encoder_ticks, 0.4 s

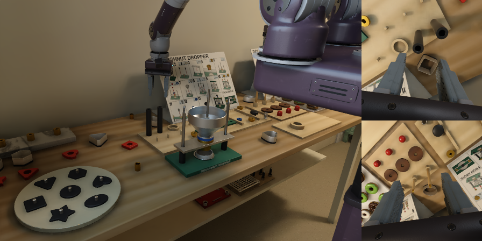R joints 40 36 16 86 0 41 0, 406 -475 292, 0 0 -100, 64 77 0, 59. L joints -14 67 11 56 0 44 -40, 580 59 172, 3 0 -100, 81 58 2, 48. Torso joints 875. Base. Camera -169 740 480, 63 -68 -38, -72 -69 3
2499,2463,2225,3031,2048,2519,2050,59,1887,2809,2177,2682,2043,2554,1593,48,875,0,0,2048

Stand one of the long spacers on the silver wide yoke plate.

2499,2464,2225,3031,2048,2520,2050,59,1883,2873,2173,2637,2041,2540,1604,37,875,0,0,2048
